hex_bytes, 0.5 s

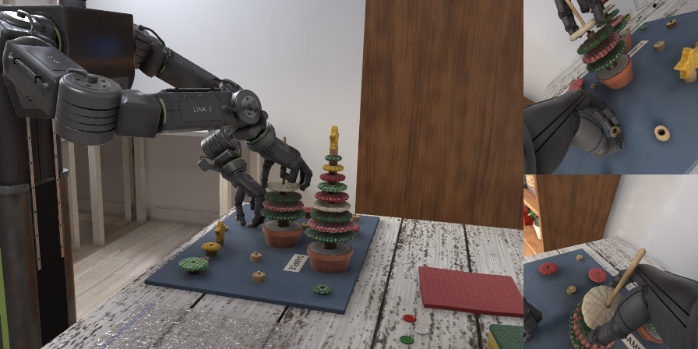R 49 268 1117, -2 94 34, 100 0 5, 67, tips 13 -1 105, 20 78 105, 5 79 105, -9 36 49, -18 34 45. L -25 387 1224, -3 99 -13, -88 3 47, 17, tips 13 -24 104, 20 -53 105, 6 -54 105, -8 -34 56, -18 -33 50. Base. Camera 409, 0 22 98, 100 -1 0

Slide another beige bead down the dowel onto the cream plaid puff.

7F480481C8008008002318027A57F48028337FA80183A7FF8008008008008008008007FF805800800800FFF7FC7E27FC80185B802801848804800800800800800800800800800
